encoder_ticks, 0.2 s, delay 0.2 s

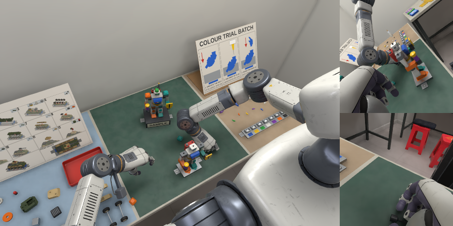R joints 68 11 -118 71 95 -93 -117, 410 -151 9, 12 -42 -90, -98 -19 -4, 12, tips 17 28 106, 18 65 108, 6 43 74, -10 40 66, -21 39 59. L joints 7 61 -25 115 102 -59 -65, 383 203 153, 2 -26 -97, -9 96 -26, 25, tips 14 -19 124, 15 -75 125, 6 -43 74, -10 -40 66, -21 -39 59. Torso joints 803. Base. Camera 40 340 960, 51 -34 -79, -50 -87 5
2827,2171,710,2857,3132,992,714,12,17,28,106,18,65,108,6,43,74,-10,40,66,-21,39,59,2124,2739,1768,3356,3210,1373,1313,25,14,-19,124,15,-75,125,6,-43,74,-10,-40,66,-21,-39,59,803,0,0,2048

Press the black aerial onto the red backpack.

2808,2160,707,2827,3121,1002,699,9,18,29,106,18,64,107,6,43,74,-10,40,65,-22,39,58,2127,2737,1767,3353,3210,1371,1313,25,15,-19,124,15,-75,125,6,-44,74,-10,-41,66,-21,-39,59,803,0,0,2048
